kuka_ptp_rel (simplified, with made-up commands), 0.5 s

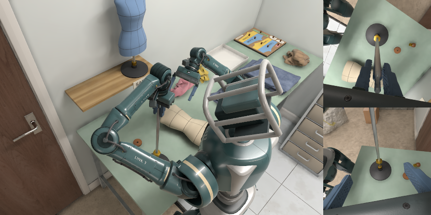R joints 67 41 -38 106 -62 91 -44, 392 -88 408, -20 74 -64, 94 33 8, 100. L joints 115 31 -76 108 -60 108 -169, 343 92 449, 0 1 -100, 96 29 0, 22. Torso joints 461. Base. Camera -131 559 1201, 47 -48 -74, -68 -73 4

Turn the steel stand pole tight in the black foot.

R: PTP_REL {A1 -0.12, A2 0.04, A3 -0.02, A4 0.08, A5 -0.06, A6 -0.07, A7 -0.06}
L: PTP_REL {A1 4.68, A2 1.02, A3 -5.63, A4 0.03, A5 2.55, A6 -3.64, A7 31.45}
SET_torso({t1 0.9})
